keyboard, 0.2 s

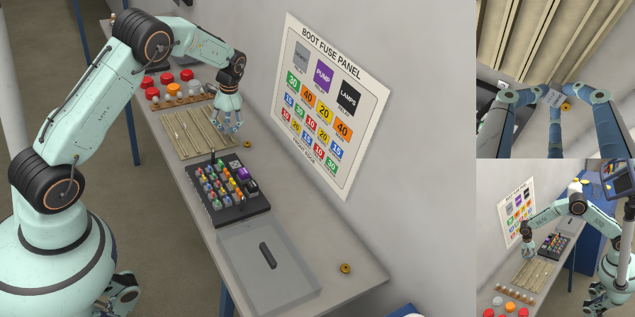R 17 804 1005, 1 100 0, 90 -1 44, 26, tips 0 -20 145, 18 10 146, -20 11 145. Base. Camera 1753, 5 69 72, 100 -7 0

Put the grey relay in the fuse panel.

> d6 r18 s30 x15
